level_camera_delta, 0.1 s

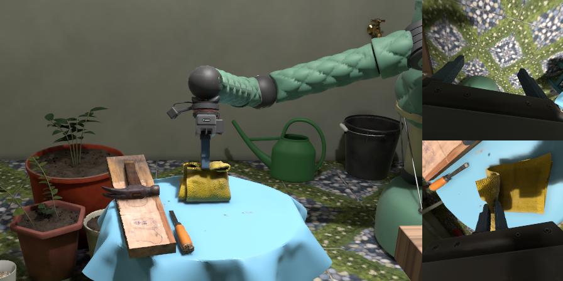R 1 504 1277, 3 92 -38, -5 38 92, 10. L 966 365 1039, 0 100 0, -100 0 -8, 110. Camera 1016, 1 33 95, 100 -3 0

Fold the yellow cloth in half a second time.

R498519535486500499499 L501500500
